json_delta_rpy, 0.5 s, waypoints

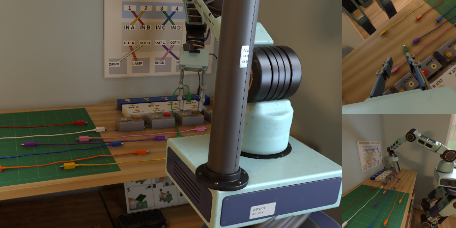R 512 -84 99, -45 21 -87, 43 90 0, 46. Base. Camera -597 453 501, 87 -37 -34, -37 -93 6

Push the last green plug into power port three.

{"arm": {"position": {"x": -1.4, "y": 35.7, "z": -28.8}, "rotation": {"roll": 8.0, "pitch": 15.4, "yaw": -7.8}}, "base": {"forward": 0.1, "left": 0.0, "turn_left": 0.0}}
